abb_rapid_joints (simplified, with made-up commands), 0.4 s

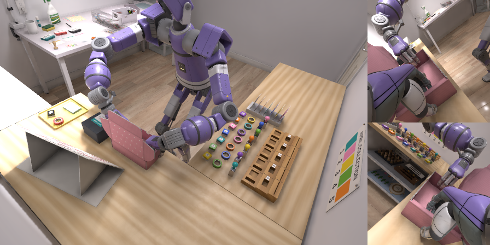R joints 103 21 -99 72 117 -50 -64, 512 32 44, 0 2 -100, -17 99 2, 31, tips 15 24 124, 23 70 125, 6 70 125, -10 41 71. L joints 61 44 -31 83 88 -84 -72, 491 234 44, 0 -2 -100, -4 100 -2, 31, tips 15 -24 124, 24 -70 125, 7 -70 125, -10 -40 72. Torso joints 421. Base. Camera 932 670 838, -60 -41 -69, -63 77 9
T_ROB_R: MoveAbsJ [103.0,20.6,-99.4,71.9,117.2,-49.9,-63.9], v10, fine, tool0;
T_ROB_R: g_MoveTo 31.2;
T_ROB_R: Set_thumb [15.1,23.5,124.3];
T_ROB_R: Set_index [23.3,69.7,125.1];
T_ROB_R: Set_middle [6.1,69.8,125.1];
T_ROB_R: Set_ring [-10.4,40.6,71.2];
T_ROB_L: MoveAbsJ [60.7,44.3,-30.7,82.7,88.0,-83.9,-72.0], v10, fine, tool0;
T_ROB_L: g_MoveTo 31.5;
T_ROB_L: Set_thumb [15.0,-23.5,124.4];
T_ROB_L: Set_index [23.9,-69.6,125.2];
T_ROB_L: Set_middle [6.5,-70.4,125.4];
T_ROB_L: Set_ring [-9.9,-40.0,71.7];
Set_torso [421.3];
Set_base [0.0,0.0,0.0];

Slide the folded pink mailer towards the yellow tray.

T_ROB_R: MoveAbsJ [101.4,21.5,-97.3,71.6,118.9,-50.2,-66.8], v30, fine, tool0;
T_ROB_R: g_MoveTo 31.5;
T_ROB_R: Set_thumb [14.5,23.0,123.7];
T_ROB_R: Set_index [23.4,69.8,125.0];
T_ROB_R: Set_middle [6.0,69.7,125.0];
T_ROB_R: Set_ring [-10.4,40.1,67.3];
T_ROB_L: MoveAbsJ [60.1,44.1,-29.4,81.3,90.5,-84.0,-74.1], v20, fine, tool0;
T_ROB_L: g_MoveTo 31.6;
T_ROB_L: Set_thumb [15.7,-23.0,123.6];
T_ROB_L: Set_index [24.0,-69.8,125.3];
T_ROB_L: Set_middle [7.3,-70.1,125.1];
T_ROB_L: Set_ring [-9.9,-40.2,66.4];
Set_base [0.1,0.1,0.0];
